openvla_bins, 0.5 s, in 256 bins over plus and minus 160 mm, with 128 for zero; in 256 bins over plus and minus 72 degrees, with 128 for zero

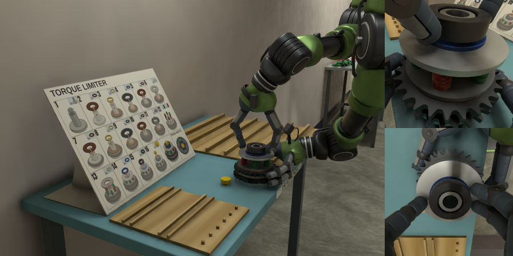R 160 41 920, 1 96 28, 91 10 -39, 51, tips 0 -35 145, 12 33 147, -12 34 146. L 165 107 939, -85 37 -37, -48 -24 85, 101, tips 0 59 146, 12 -60 147, -12 -59 147. Base. Camera 392, 0 -96 -28

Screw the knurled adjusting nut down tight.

127 128 127 128 64 110 104 128 128 128 128 128 128 128 128 128 128 128 128 128 128 128 175 128 128 128 128 128 128 128 128 128 128 128 128
